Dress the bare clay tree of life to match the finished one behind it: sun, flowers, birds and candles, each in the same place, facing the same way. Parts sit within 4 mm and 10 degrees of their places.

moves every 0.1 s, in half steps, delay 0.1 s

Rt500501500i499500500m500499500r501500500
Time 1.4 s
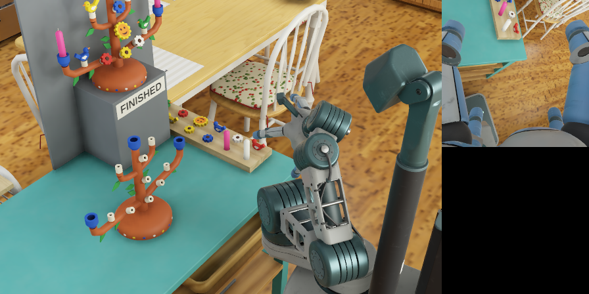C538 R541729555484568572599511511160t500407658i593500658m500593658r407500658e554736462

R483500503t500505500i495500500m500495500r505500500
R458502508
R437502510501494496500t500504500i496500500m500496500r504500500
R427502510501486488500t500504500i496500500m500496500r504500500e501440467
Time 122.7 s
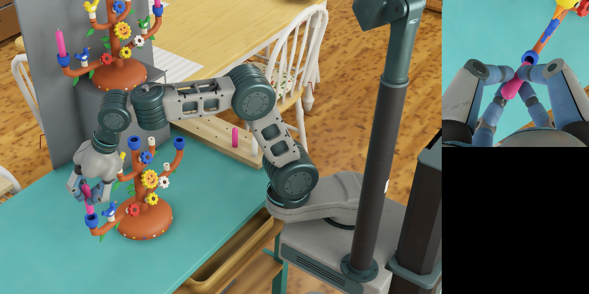C538 R417747522463593503559526423014t500484657i517500657m500517657r484500657e511683535

R498522506497500501500i485501492m502485492r514501493
R499518502i485501492m502485492r514501493
R500518500i485501492m502485492r514501493
R500518500i485501492m502485492r514501493
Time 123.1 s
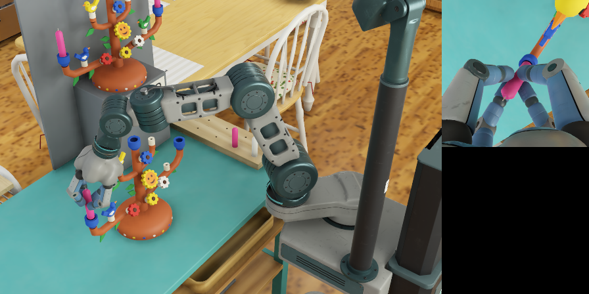C538 R417751523463593502559525423014t500484657i517500657m500517657r484500657e511683536

R500520500i485501492m502485492r514501493
R502518501i485501492m502485492r514501493
R500510500i485501492m502485492r514501493
Ri485501492m502485492r514501493
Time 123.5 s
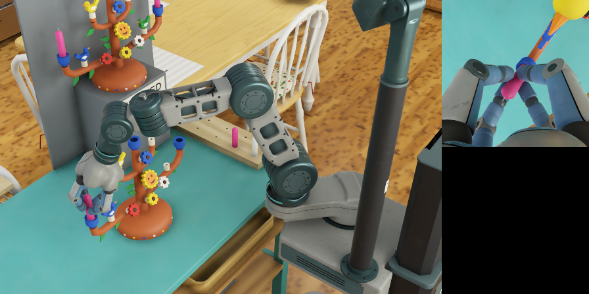C538 R417755523463593502559525423014t500484657i517500657m500517657r484500657e511684536

R500500500i485501492m502485492r514501493
Ri485501492m502485492r514501493
Rt500505498i490501495m501490495r509501496
Rt500501500i498500499m500498499r502500499
Rt500498500i502500500m500502500r498500500
Rt500496500i504500500m500504500r496500500
Rt500493500i507500500m500506500r493500500
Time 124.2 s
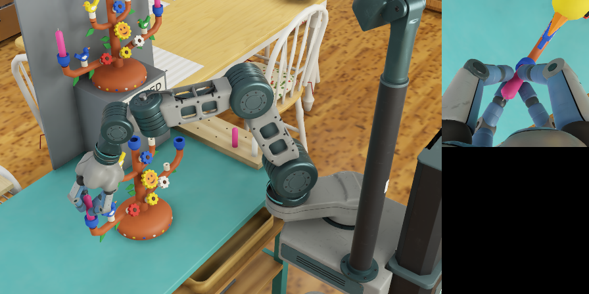C538 R417755523463593502559525423017t500483657i518500657m500519657r482500657e511684536

Rt500490500i510500500m500510500r490500500
Ri507500500m500507500r492500500
hold
hold
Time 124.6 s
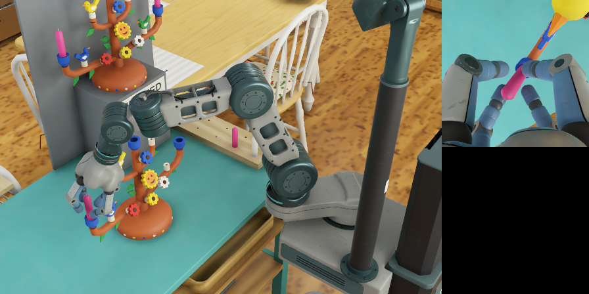C538 R417755523463593502559525423035t500473657i527500657m500528657r473500657e511684536

hold
R500494500
R500480500
R500464500
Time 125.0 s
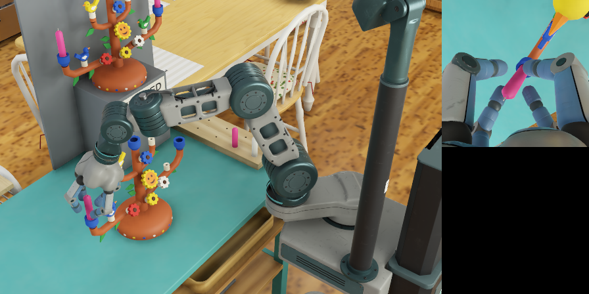C538 R417753523463593502559525423037t500472657i528500657m500528657r472500657e511684536

R500454500
R508448503
R525442513
R545438526
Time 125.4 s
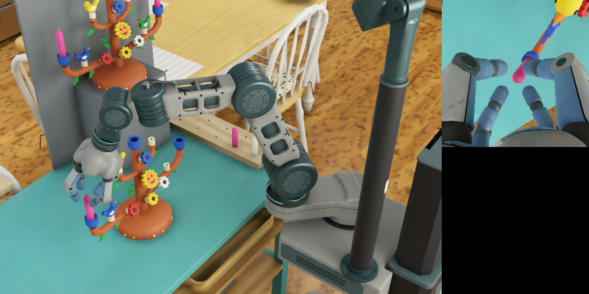C538 R419742524463593502559525423037t500472657i528500657m500528657r472500657e514682537

R563440546
R573448560
R576456572
R575464578
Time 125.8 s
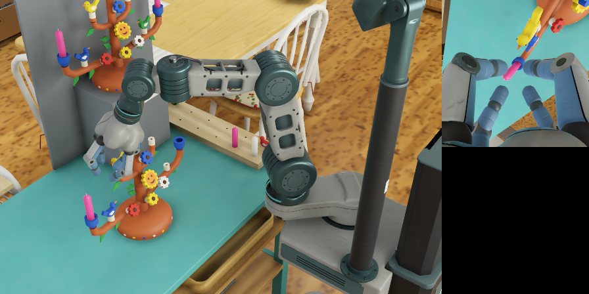C538 R433731535462593501559525423037t500472657i528500657m500528657r472500657e529678544

R573470584501502498500
R570474589499504497500
R566478594499506497500
R561482598498508499500
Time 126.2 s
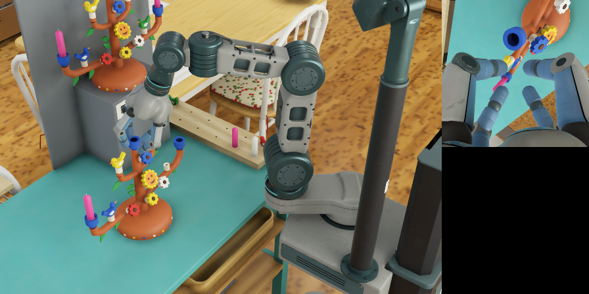C538 R448725554463593502557525422037t500472657i528500657m500528657r472500657e543678552

R556486599500508500500
R552490601500508500500
R548494603500510500500
R544496606499512502500
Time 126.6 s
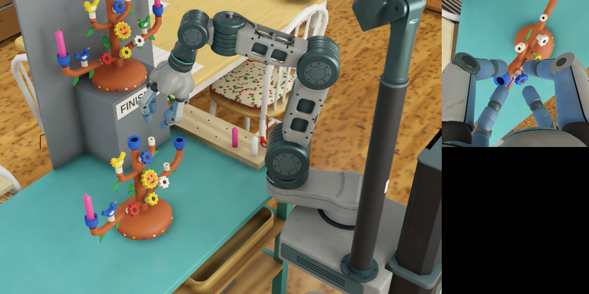C538 R459723575462592505552525418037t500472657i528500657m500528657r472500657e553679560

R538500607499512502500
R534504609499512502500
R529508610499512502500
R523512611499512502500
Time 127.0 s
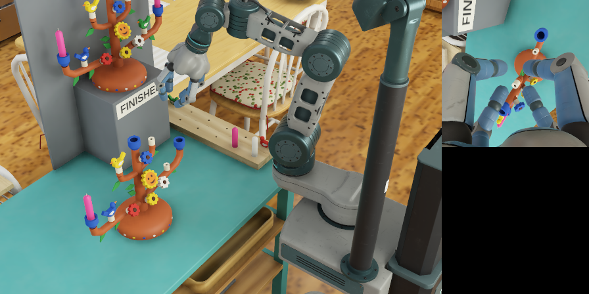C538 R467723598461592507544526414037t500472657i528500657m500528657r472500657e557679568

R518514612499512502500
R512518613499512502500
R509522611499512502500
R503526609499514502500
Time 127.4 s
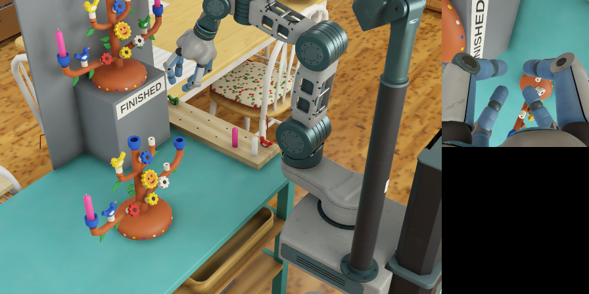C538 R470727622461592510536525410037t500472657i528500657m500528657r472500657e554678578

R500528609500514500500
R495532609498512499500
R489536607498514499500
R486542605499514497500
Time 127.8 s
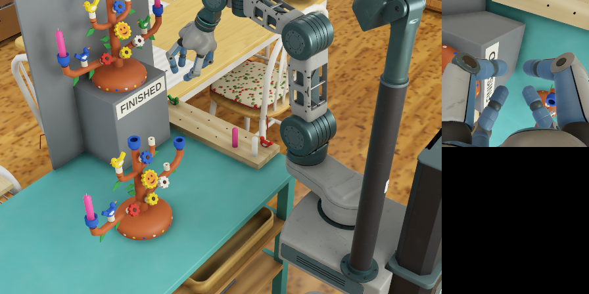C538 R469734645463592511527523406037t500472657i528500657m500528657r472500657e546679591

R484546601499512497500
R480548600499512497500
R476552598501512498500
R472558593500512500500
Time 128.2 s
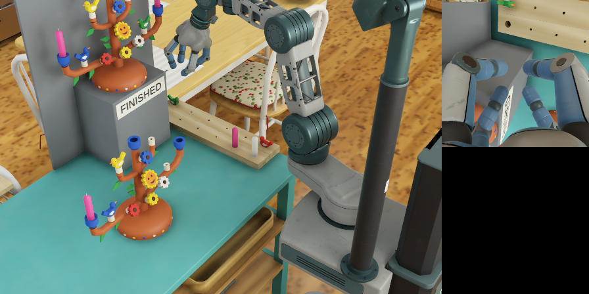C538 R465744667467593513520521404037t500472657i528500657m500528657r472500657e536685607

R470564586500512500500
R471572584501512498500
R469578576501510498500
R469584566501508498500
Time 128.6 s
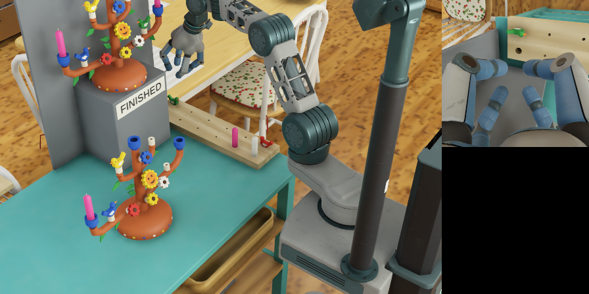C538 R460760685469594515513519403037t500472657i528500657m500528657r472500657e527697621

R472592554500508500500
R477590537502506501500
R484574520
R491550506
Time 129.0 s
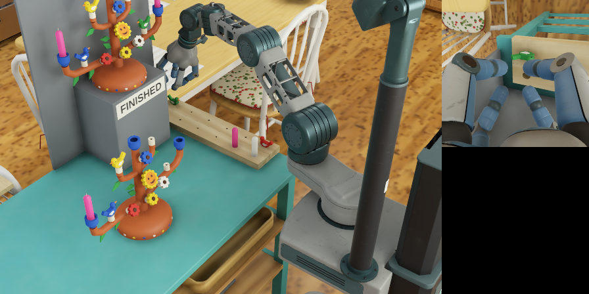C538 R456778694470594515509519402037t500472657i528500657m500528657r472500657e521709629

R496524499
hold
hold
hold
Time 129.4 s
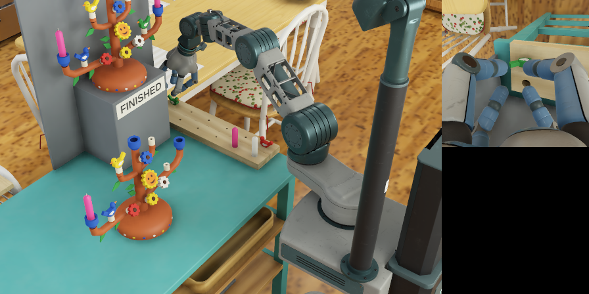C538 R455781694470594516509520402037t500472657i528500657m500528657r472500657e520709629

hold
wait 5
R500502500
R499518502500496500500
R501536503500494500500
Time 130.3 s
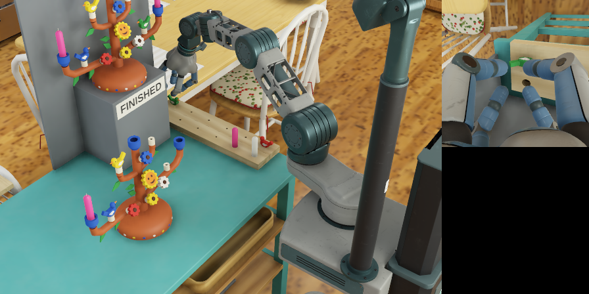C538 R455781694470594516509520402037t500472657i528500657m500528657r472500657e520710629

R501544503
R500542500500498500500
R501532498
R500522500500502500500
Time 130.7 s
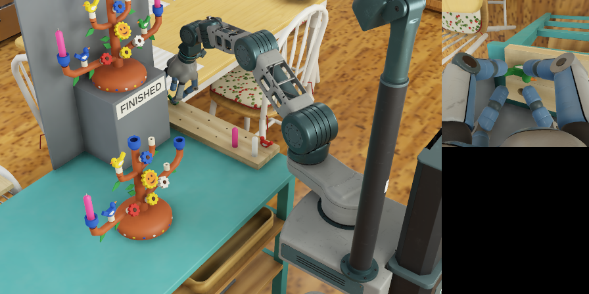C538 R455790694469594515512519403037t500472657i528500657m500528657r472500657e520713630

R500510500496516502500
R500504500489530505500
R500500500484544509500
R502500501482558509500
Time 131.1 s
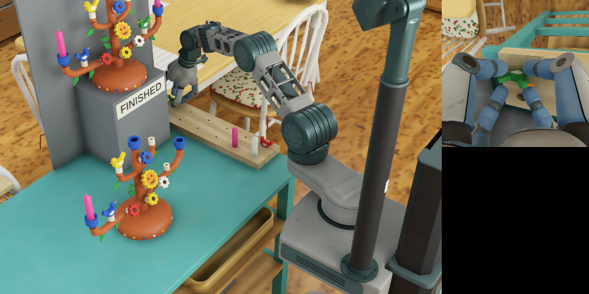C538 R455792694469594515497515401037t500472657i528500657m500528657r472500657e519713630

R500498500478568511500
R498498499475576512500
R502500501474584513500
R500500500471586514500
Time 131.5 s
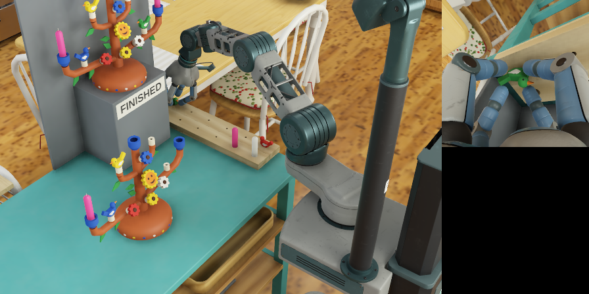C538 R455792694469594515447496415037t500472657i528500657m500528657r472500657e519713630

R500500500471588514500
R502500501471588514500
R499500497471588514500
R500500500471590514500
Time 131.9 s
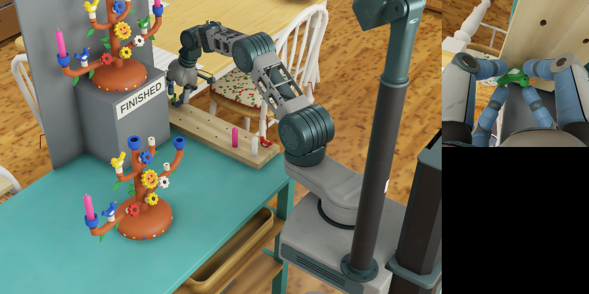C538 R455792694469594515409476467037t500472657i528500657m500528657r472500657e518713629

R500500500471590514500
R500500500471588514500
R500500500473584515500
R500500500474580513500
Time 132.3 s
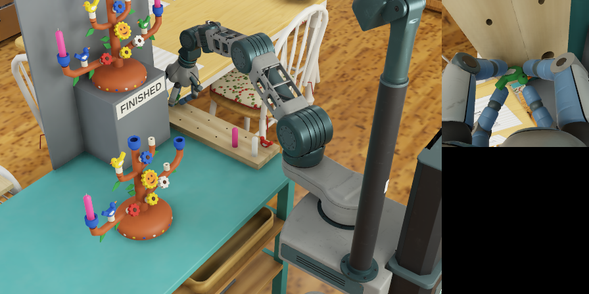C538 R455792694470594515413466535037t500472657i528500657m500528657r472500657e517713629

R500500500475572512500
R500500500479564510500
R500502500484552509500
R500502500487542508500
